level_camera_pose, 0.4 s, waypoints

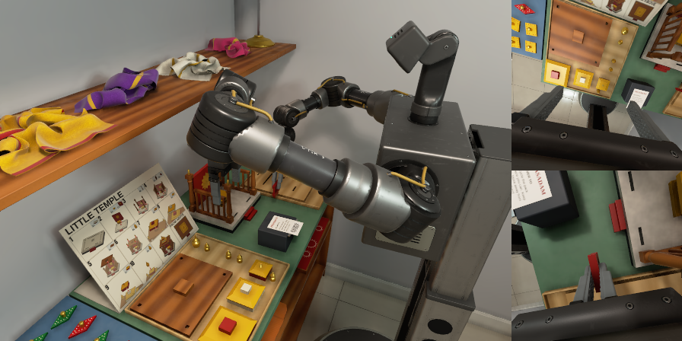R 85 775 1191, -11 96 -25, -90 0 43, 11. L -80 530 798, 0 100 0, 37 0 93, 110. Base. Camera 884, 0 51 86, 100 0 0
R521694548489596475410500543011 L480632449500600500537500593110 B500500500

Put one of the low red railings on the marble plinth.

R491694525488596475410500543000
